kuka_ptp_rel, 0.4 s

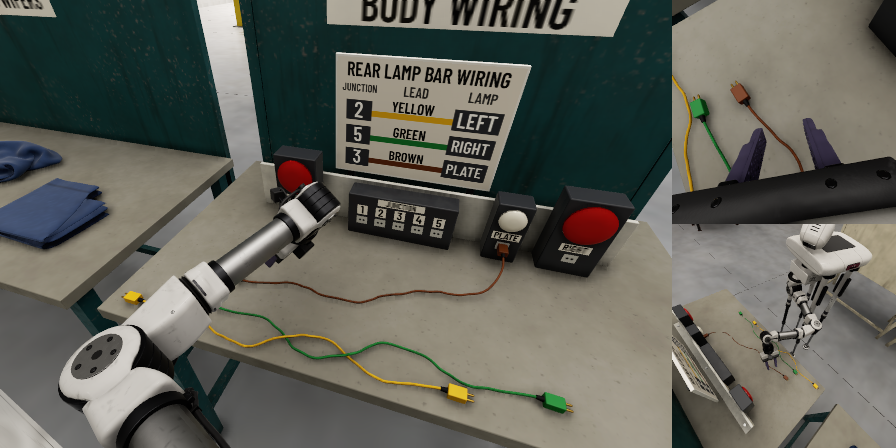R joints -87 81 84 102 131 100 -92, 664 420 81, 6 54 -84, 99 -11 0, 46. Torso joints 619. Base. Camera 246 41 603, 69 38 -62, 48 -88 0

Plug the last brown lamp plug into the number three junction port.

PTP_REL {A1 -3.59, A2 -1.83, A3 2.33, A4 -7.17, A5 3.73, A6 -2.27, A7 -2.41}
